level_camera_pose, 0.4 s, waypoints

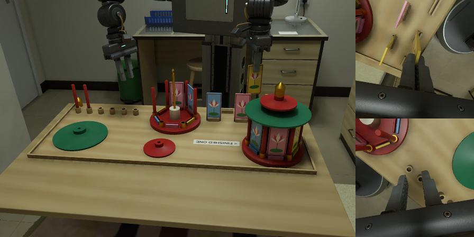R -196 419 1059, 15 98 -14, -70 0 -72, 24. L 257 402 1050, 1 100 0, -12 0 99, 3. Base. Camera 595, -2 49 87, 100 4 0
R451605515515598486430500428024 L564600513501600500488500599003 B500500500

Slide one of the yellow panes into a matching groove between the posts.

R418610525515598486430500428024 L527589514500600500455500589000
